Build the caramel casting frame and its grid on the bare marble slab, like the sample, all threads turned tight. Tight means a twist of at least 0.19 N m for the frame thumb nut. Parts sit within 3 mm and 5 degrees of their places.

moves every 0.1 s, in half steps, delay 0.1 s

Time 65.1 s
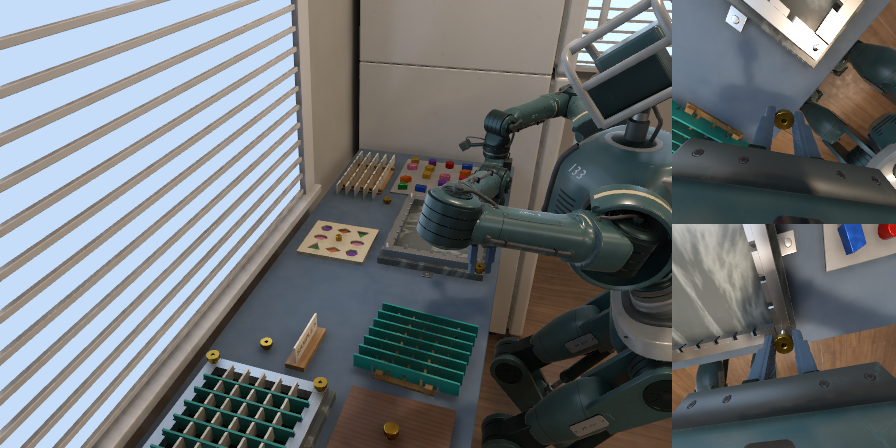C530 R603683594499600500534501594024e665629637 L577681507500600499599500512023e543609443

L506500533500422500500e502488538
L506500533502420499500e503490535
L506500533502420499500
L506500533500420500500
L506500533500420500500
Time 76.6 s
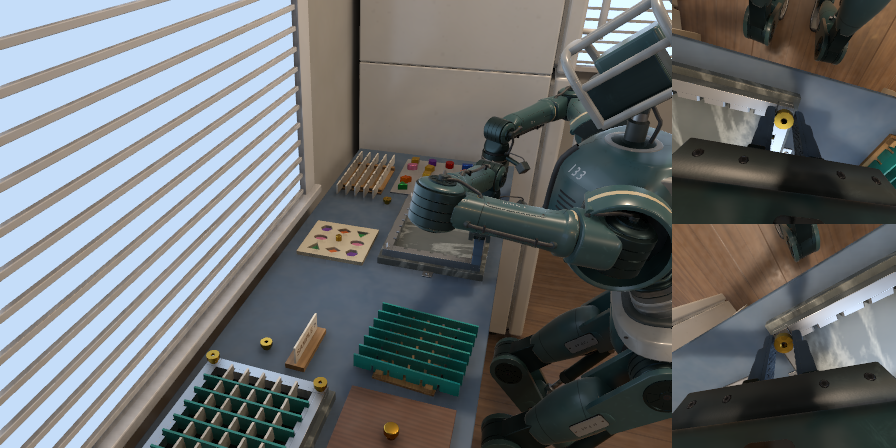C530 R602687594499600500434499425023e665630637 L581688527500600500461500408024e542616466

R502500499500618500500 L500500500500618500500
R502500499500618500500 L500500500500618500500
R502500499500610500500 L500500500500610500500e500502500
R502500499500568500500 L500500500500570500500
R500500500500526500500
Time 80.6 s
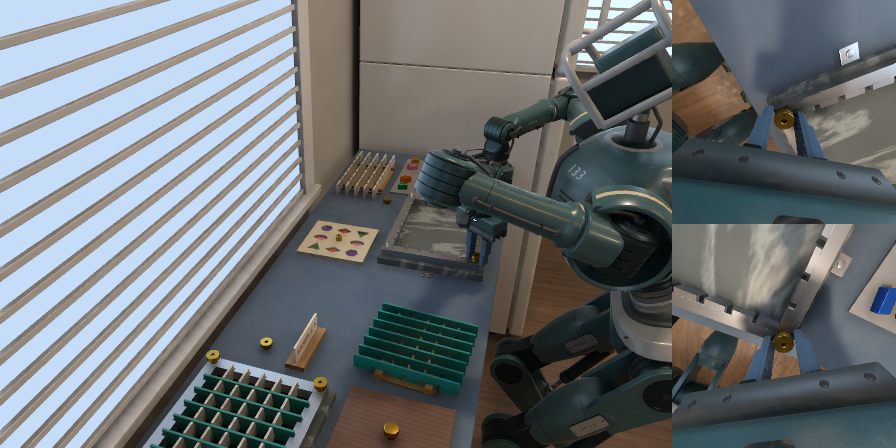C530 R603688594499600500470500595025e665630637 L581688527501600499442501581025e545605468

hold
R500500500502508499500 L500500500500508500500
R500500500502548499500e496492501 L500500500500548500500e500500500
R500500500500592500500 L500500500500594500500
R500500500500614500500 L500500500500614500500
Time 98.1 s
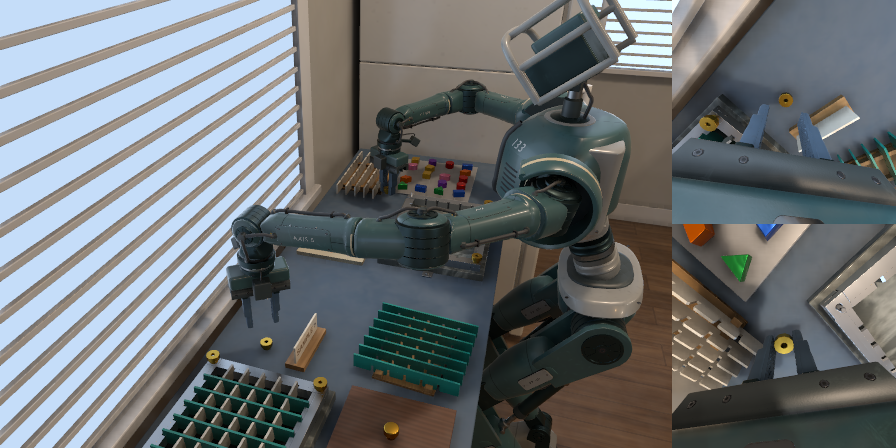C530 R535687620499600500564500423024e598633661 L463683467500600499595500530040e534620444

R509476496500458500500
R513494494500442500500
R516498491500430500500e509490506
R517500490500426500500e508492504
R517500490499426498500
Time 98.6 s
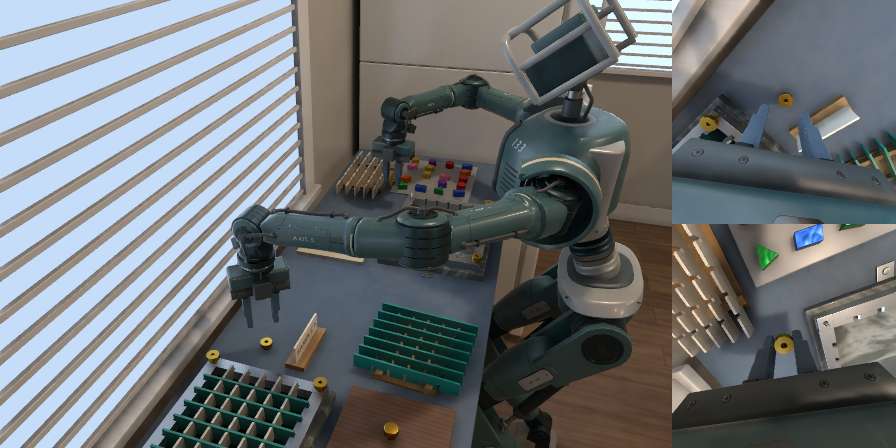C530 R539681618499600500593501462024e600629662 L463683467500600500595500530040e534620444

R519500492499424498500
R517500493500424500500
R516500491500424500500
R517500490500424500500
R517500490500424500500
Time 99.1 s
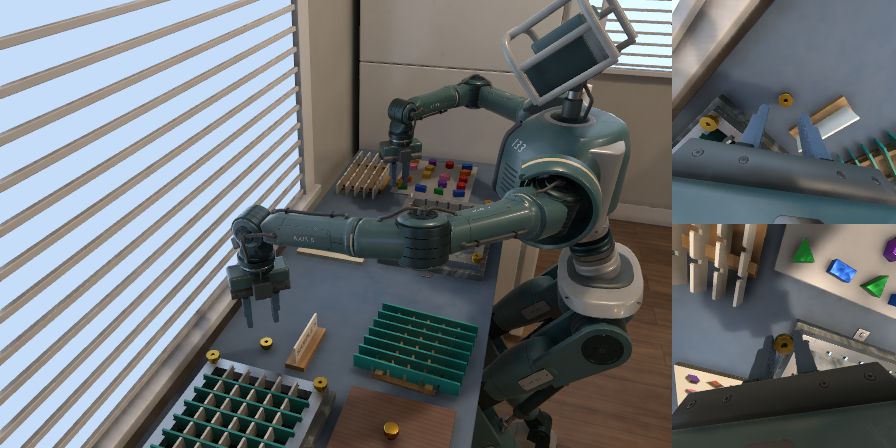C530 R543681616499600500595501531024e602630663 L463683467500600500595500530040e534620444

R519500492500424500500
R519500492499424498500
R516500491499424498500e504494502
R516500491500424500500
R517500490500424500500
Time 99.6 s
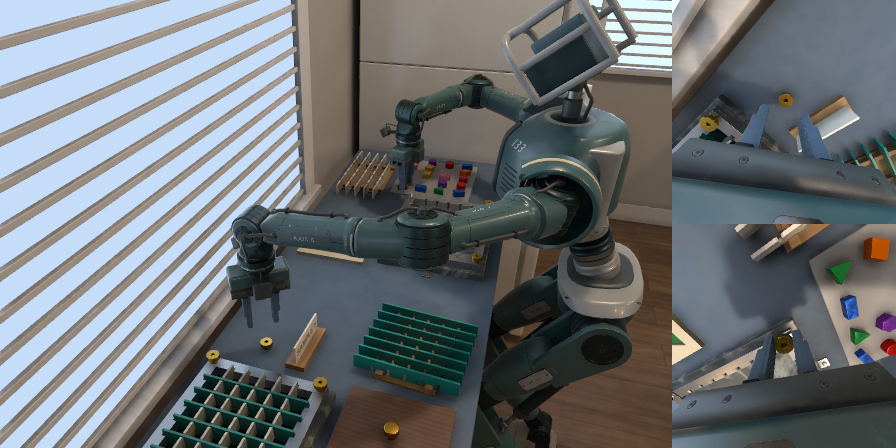C530 R548681613499600499552501585024e604630664 L463683467500600500595500530040e534620444

R517502490500430500500
R514506492500438500500
R509506496500454500500
R506504498500472500500
R504500499500486500500
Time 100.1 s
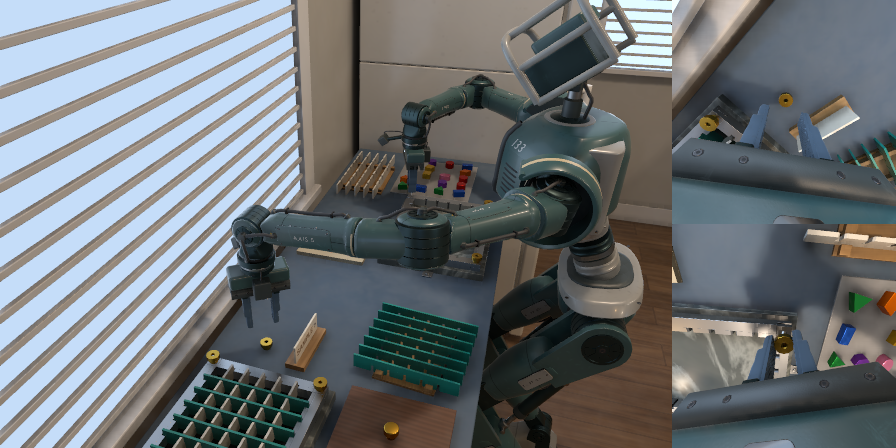C530 R551683611499600499500501600024e605630664 L463683467500600499595500530040e534620444

R502500499
hold
hold
L503508500500504500500
L506518501500508500500
L506536501
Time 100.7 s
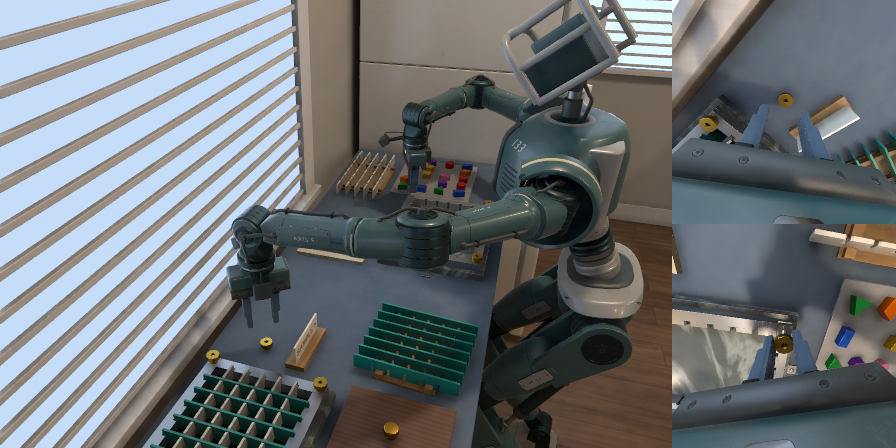C530 R552683611499600499496501600024e605630664 L463683467500600500596500529040e534621444

L501550502
L498556501
L498554501
L500542500
L502526499
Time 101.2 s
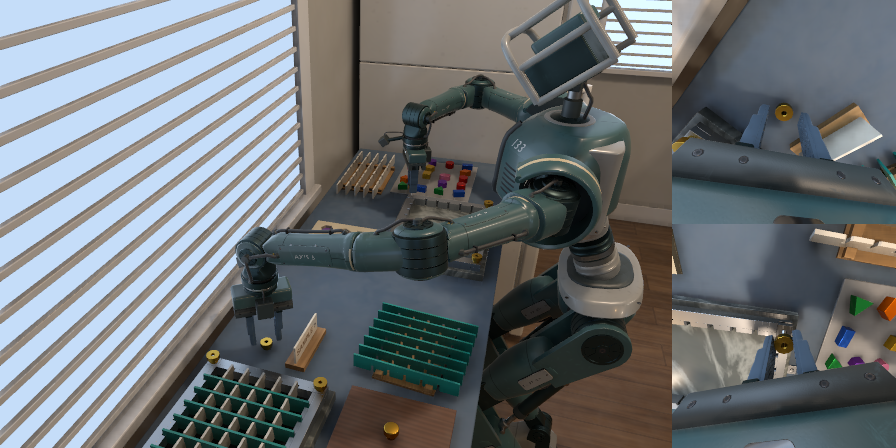C530 R552683611499600499496501600024e605630664 L463695467500600500596500527040e533626444

L500512500
hold
hold
L500498500500500500471
hold
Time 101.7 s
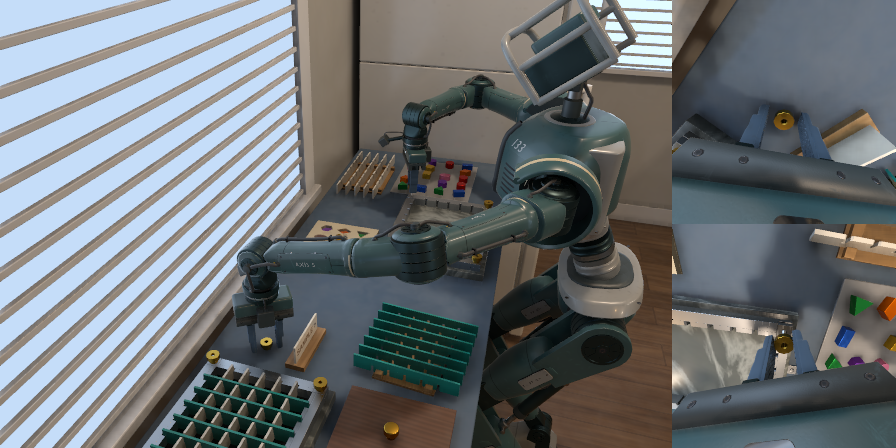C530 R552683611499600499496501600024e605630664 L464699467500600500596500527040e533627444

hold
hold
hold
hold
L500480500
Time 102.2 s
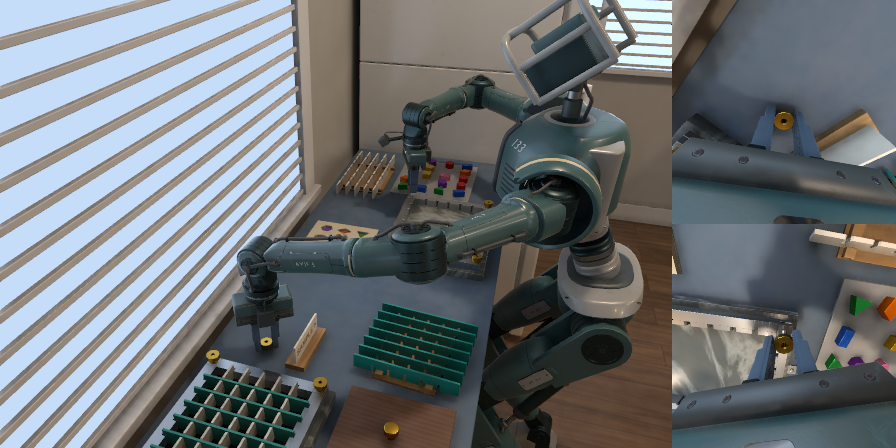C530 R552683611499600499496501600024e605630664 L464699467500600500596500527024e533627444

L500456500e505474497
L501428502500498500500
L507416507500494500500
L521436522500484500500
L536468541499470498500
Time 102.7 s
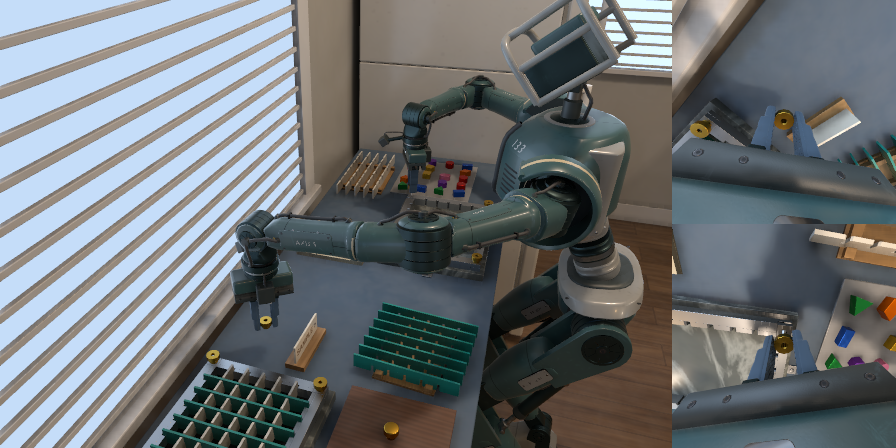C530 R552683611499600499496501600024e605631664 L465684468500600500595500530024e534621443

L555488567500452497500
L569496584502438499500
L577500592500430500500e509484491
L581500594500428500500
L581500597502428499500
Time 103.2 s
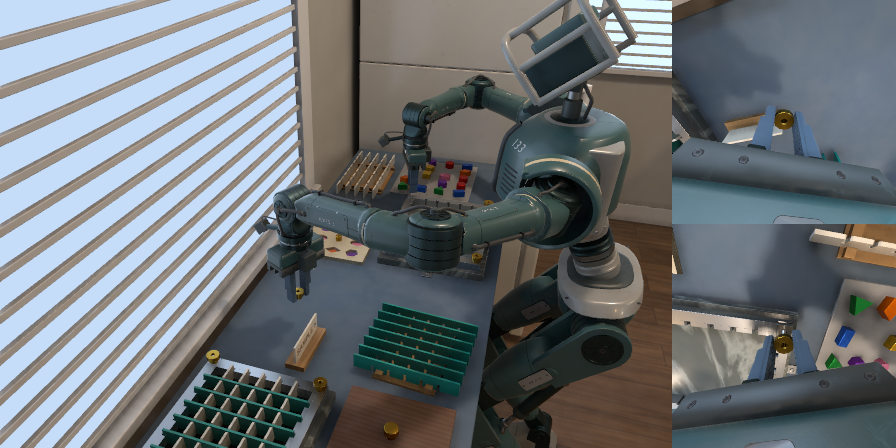C530 R552682611499600499496501600024e605630664 L482681488500600499568501573024e537618439

L582502599502426499500
L582502599502426499500e484484529
L581500597502428499500e479480539
L581500594502428499500e476482546
L583500596502426499500e475478555
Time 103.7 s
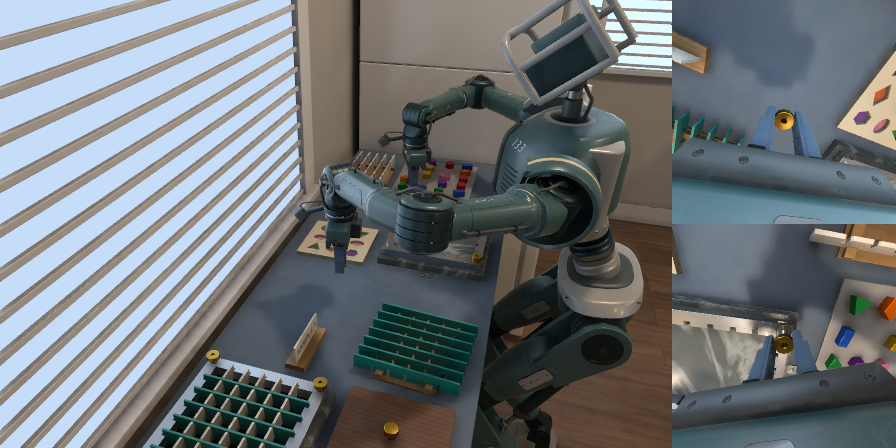C530 R552683611499600499496500600024e605630664 L504681514500600499508501600024e534614445

L581500597500426500500
L580500595500428500500
L575504589502434499500
L567508578502440499500
L549510556502454499500
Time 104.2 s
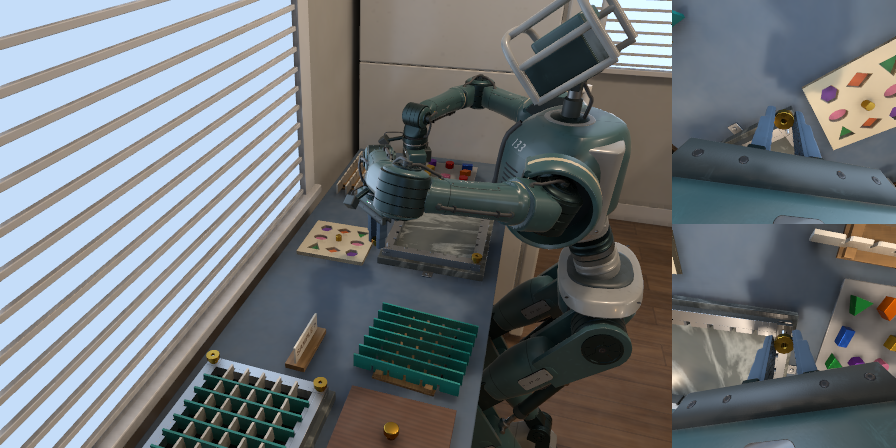C530 R552683611499600500496500600024e605630664 L525682538500600499447501585024e527609464

L530510535502472499500e494496536
L513508515500486500500e498494518
L503504505500496500500
L500500500
hold
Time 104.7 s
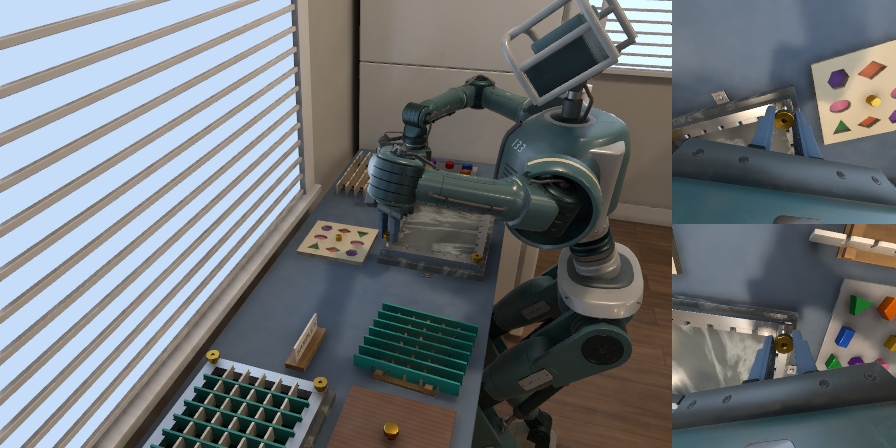C530 R552683611499600499496501600024e605630664 L531684545501600499433501574024e525608473

hold
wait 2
R498504501 L497504500
R498508501 L498506501
R500510500 L500508500
R500508500 L500510500
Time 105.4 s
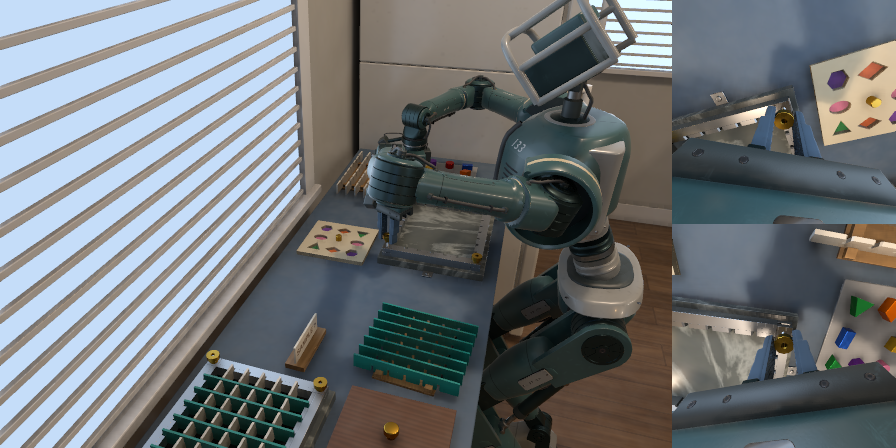C530 R552684611499600499496501600024e605631664 L530685545501600499433501574024e525608473

R500508500 L500510500
R500510500 L500510500
R502510499 L500508500
R500510500 L500508500
R500508500 L500508500
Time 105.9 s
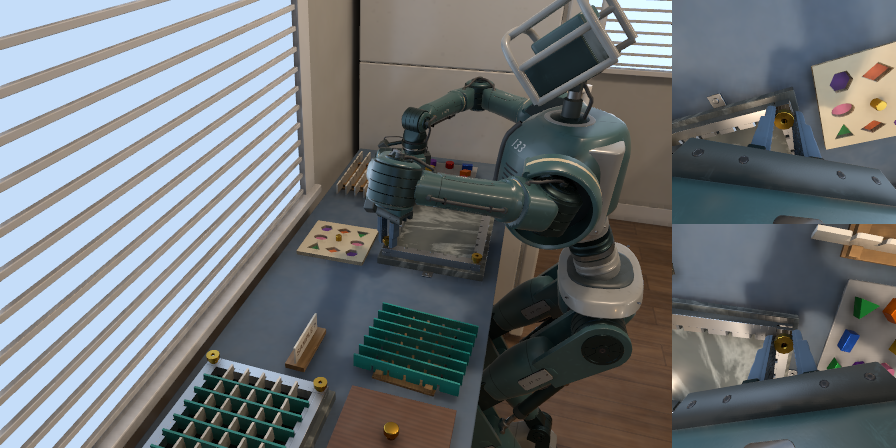C530 R552686611499600499496501600024e605632664 L530687544501600499433501574024e525609473

R500506500 L500508500
hold
hold
R501502502500548500500 L500500500500544500500
R501500502500598500500e500496500 L500500500500590500500e499504498
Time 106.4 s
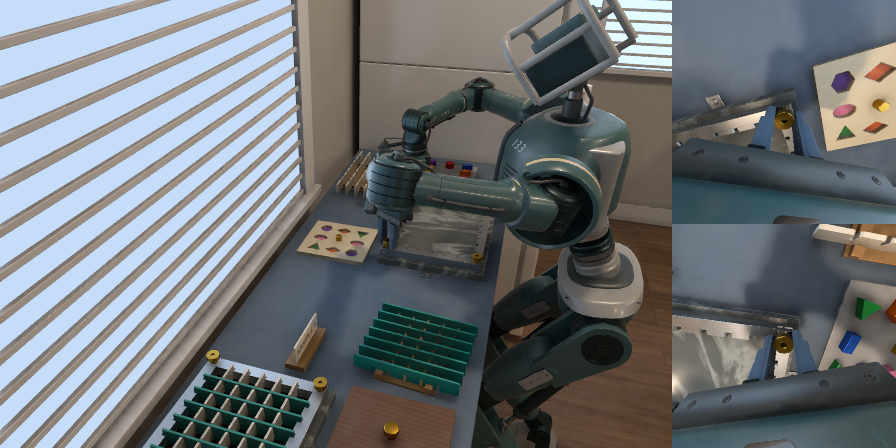C530 R552687611499600499500501600023e605632664 L530688544501600499435501576024e524610474

R501500502502618499500 L500500500500608500500
R501500502500620500500 L500500500500610500500
R501500502500618500500 L500500500500610500500e498510497
R501500502502618499500 L500498500500610500500
R501500502500618500500 L500498500500612500500e499504496
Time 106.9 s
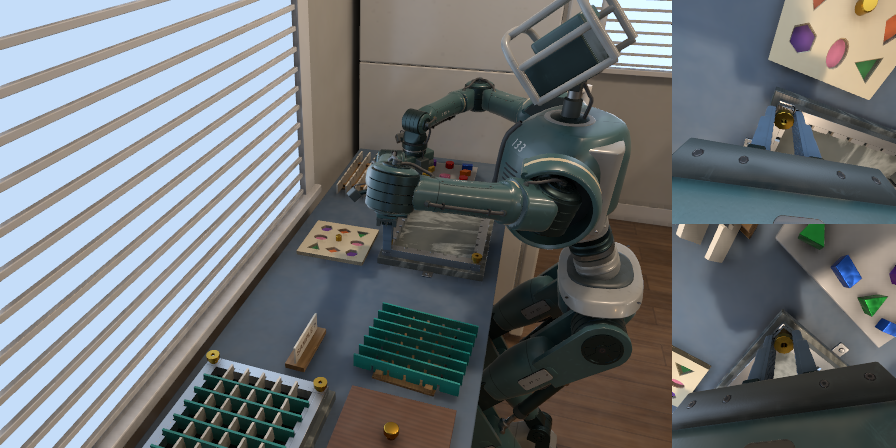C530 R552687611499600499588501548023e605633664 L530688545501600499529501596024e524612473

R501500502500618500500 L500498500500612500500
R501500502502618499500e501500502 L500498500500610500500
R501500502502616499500 L500498500500610500500
R501500502500616500500 L500498500500610500500e500502500
R501500502500618500500e500496500 L500498500500610500500
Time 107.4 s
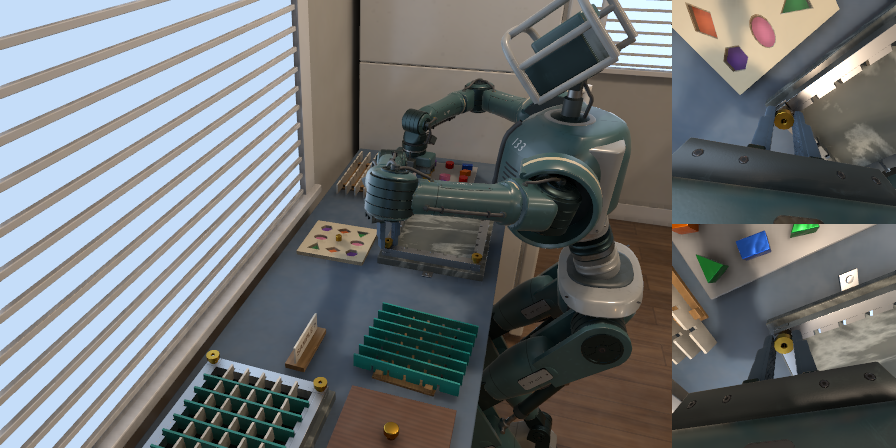C530 R552687611499600500583500445023e605633664 L530688545500600499597500525024e524615473

R500500500500618500500 L500498500500610500500
R500500500500618500500 L500498500500610500500
R500500500500618500500 L500498500500610500500e499504496
R500500500500618500500 L500498500500612500500
R500500500500618500500 L500498500500612500500
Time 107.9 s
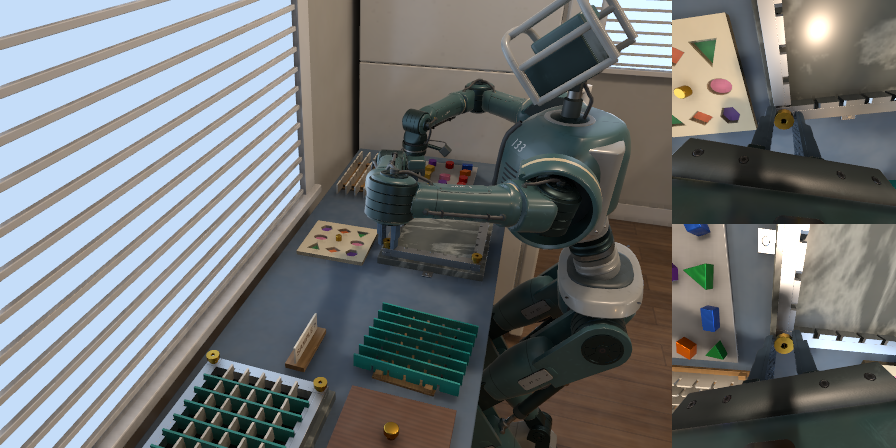C530 R552687611499600499490499401023e606634664 L530688545500600499572500431024e523616472

R500498500500618500500 L500498500500610500500e500502500
R500498500500618500500 L500498500500610500500
R500498500500618500500 L500498500500610500500
R500498500500618500500e500498500 L500498500500610500500e500504500
R500498500500610500500 L500498500500610500500
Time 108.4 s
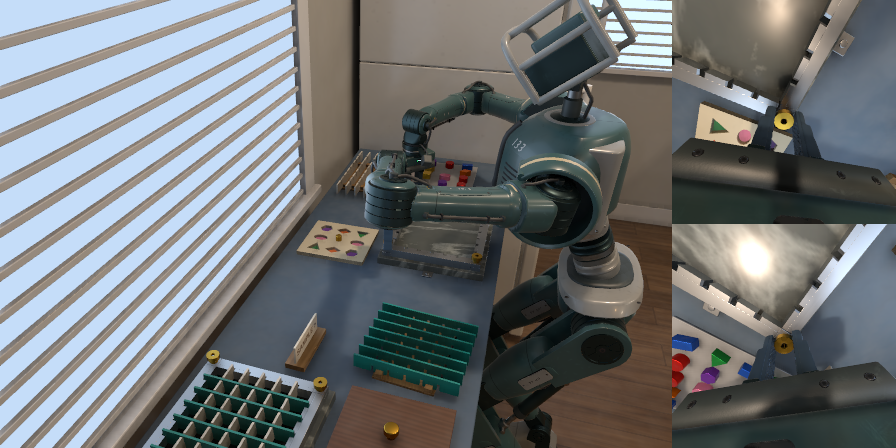C530 R552687611499600500407499463023e605635664 L530688545500600500479500402024e523618472

R500498500500570500500 L500498500500610500500
L500498500500604500500e500502500
R500498500500504500500 L500498500500566500500
hold
L500498500500504500500
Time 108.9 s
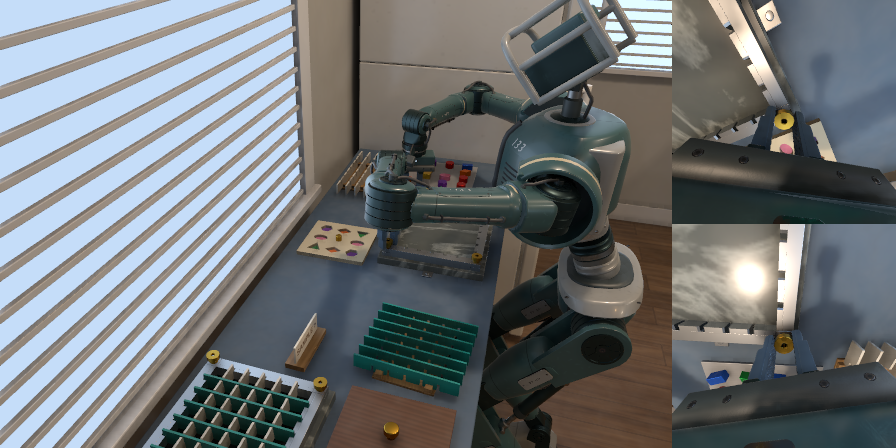C530 R552687611499600500400499504023e605635664 L530688545500600500415500447024e523619471

hold
hold
R500498500500500500511 L500498500500500500510
hold
hold
hold
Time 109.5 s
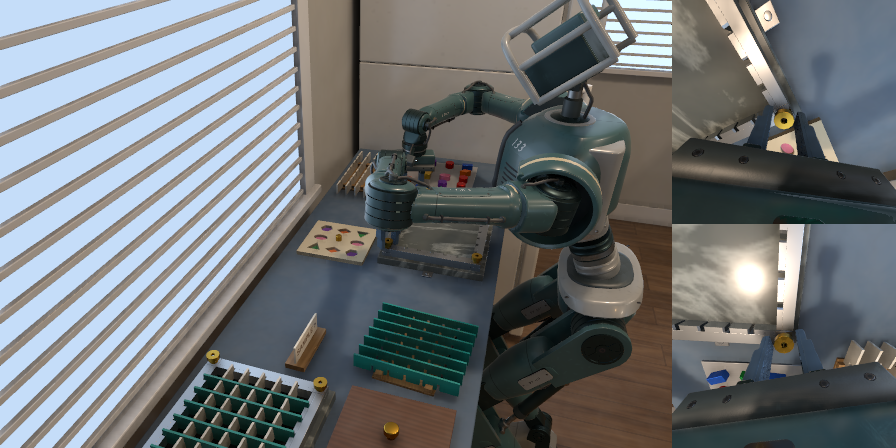C530 R552687611499600500400499504034e605635664 L530688545500600500415500448034e523619471

R500502500500492500500 L500500500500492500500
R501502502500452500500 L500500500500450500500
R501500502500408500500 L500500500500408500500e501496504
R500500500500386500500 L501500502500388500500
R500500500500382500500e500492500 L501500502500382500500e501492504
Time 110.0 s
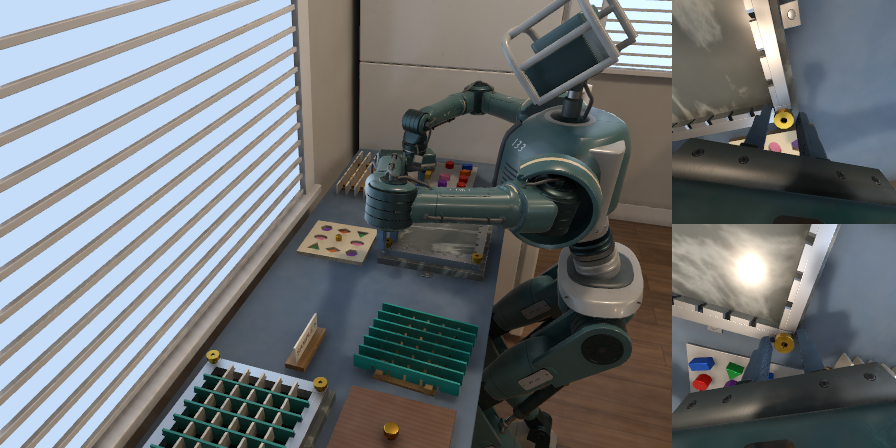C530 R552687611499600500405499470034e605635664 L530688545500600500438500422034e523618471

R500500500500382500500 L500500500500382500500
R500500500500382500500 L499500498500382500500
R500500500500382500500 L500500500499382498500e501492504
R500500500500382500500 L500500500499382498500
R500500500500382500500 L500500500500382500500
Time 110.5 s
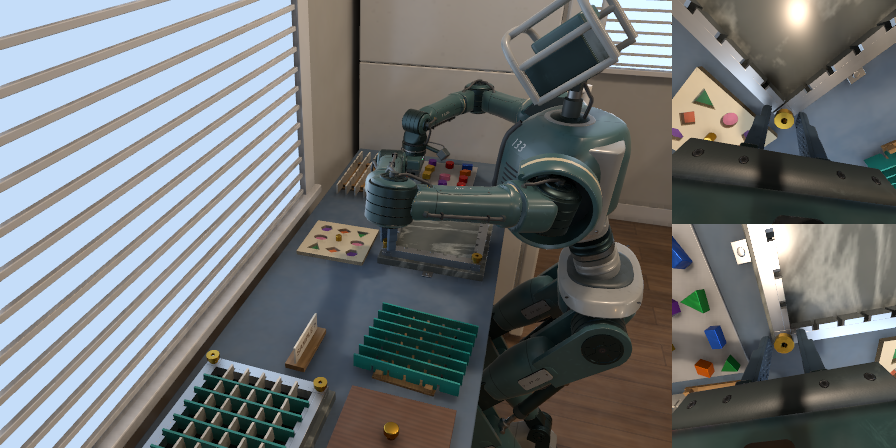C530 R552687611499600500482500402034e605634664 L530688545500600499540499408034e523617472

R500500500500382500500 L500500500500382500500e501492502
R500500500500382500500 L500500500500382500500
R501500502500382500500e500490500 L500500500500382500500
R500500500500382500500 L499500498500382500500
R500498500500382500500 L499500498500382500500e502490499
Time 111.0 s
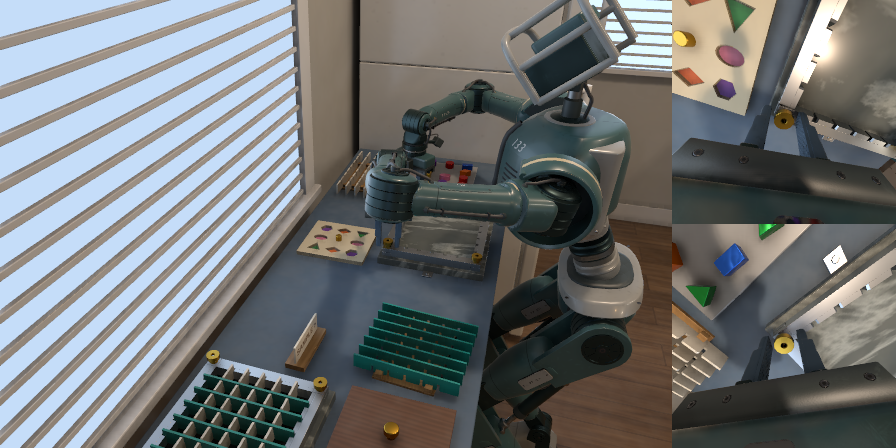C530 R552687611499600500579501439034e605633664 L530688545500600499600500493034e524615472

R500500500499382498500 L500500500500382500500
R500500500500382500500 L501500502500382500500
R500500500500382500500 L500500500500382500500e501492502
R500500500500382500500 L500500500500382500500
R500500500500382500500 L500500500500382500500e502488503
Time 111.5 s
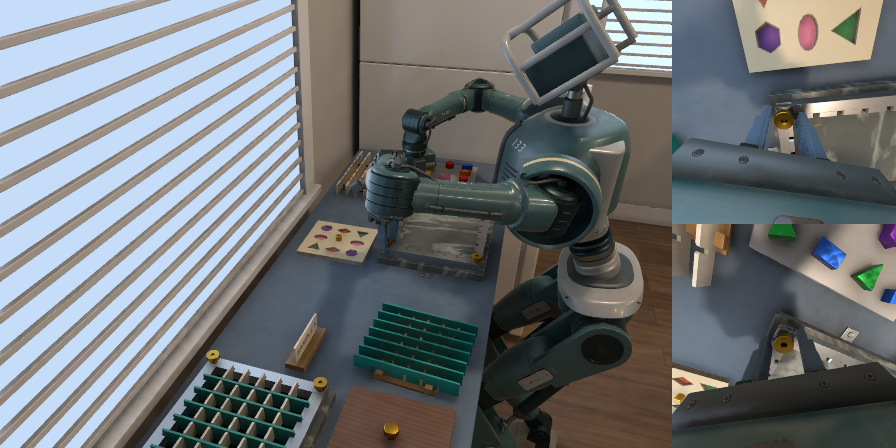C530 R552687611499600500591501542034e605633664 L530688544500600499552500585034e524613473

R500500500500382500500 L502500499500382500500
R500500500500382500500e500492500 L502500499500382500500e502488503
R500500500500382500500 L500500500502382499500
R500500500500382500500 L500500500502382499500
R500500500500390500500 L500500500500390500500e502488503
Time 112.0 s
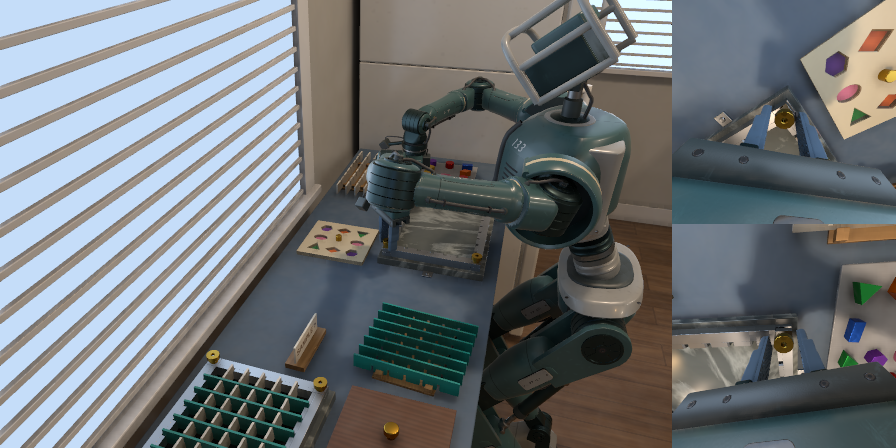C530 R552687611499600499505501600034e605632664 L530688544500600500448501586034e524610473

R500500500500430500500 L500500500500430500500
R500500500500474500477 L500498500500474500477
L500500500
hold
L500500500500500500500
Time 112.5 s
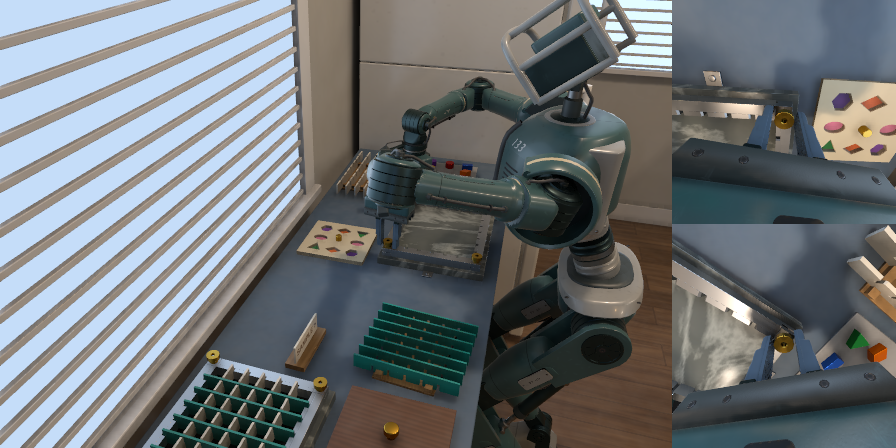C530 R552687611499600499454500589025e605632664 L530688544501600500412501547025e525609474

hold
hold
R500500500500508500500 L500500500500508500500
R500500500500548500500 L500500500500548500500
R501500502500592500500 L500500500500592500500
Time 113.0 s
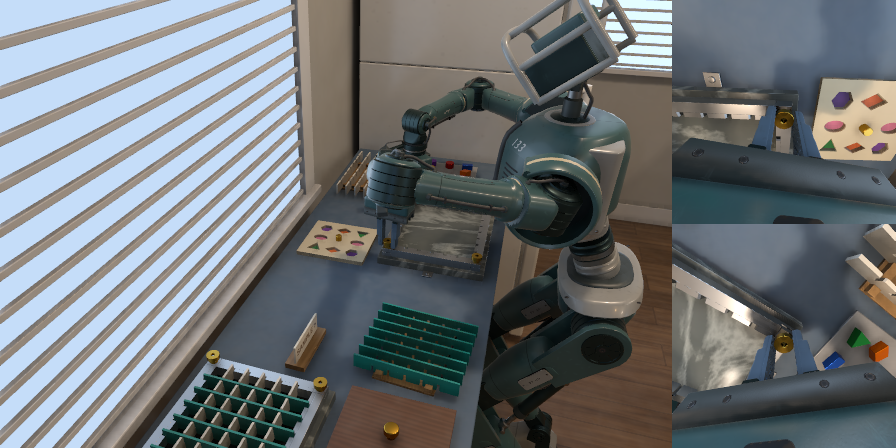C530 R552687611499600499459500591024e605632664 L530688544501600500415501553023e525609474

R501500502500614500500e500498500 L500500500500614500500e499508498
R501500502502618499500 L500500500500618500500
R501500502502618499500 L500500500500618500500
R501500502500618500500 L500500500500618500500e498506501
R501500502500618500500 L500500500500618500500
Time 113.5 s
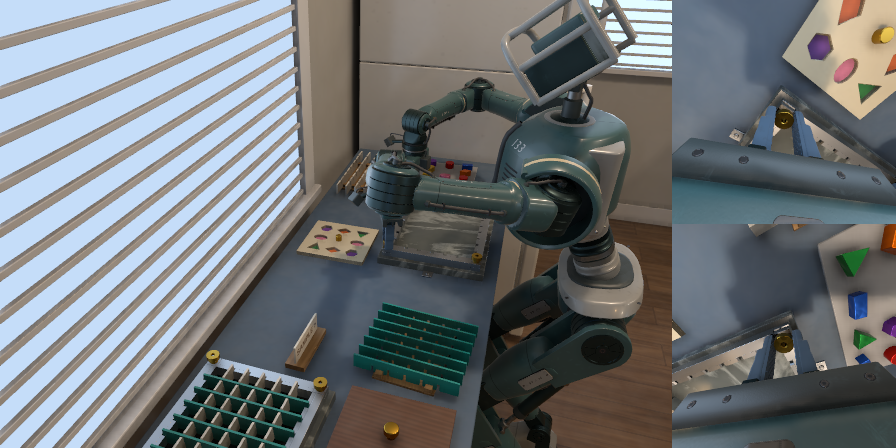C530 R552687611499600499558501581024e605632664 L530688545501600500503500600023e524612473

R501500502502618499500 L500500500500618500500
R501500502500618500500e500498500 L500500500500618500500e499508498
R501500502500618500500 L500500500500618500500
R501500502502618499500 L500500500500618500500
R501500502500618500500 L500500500500620500500e499506498
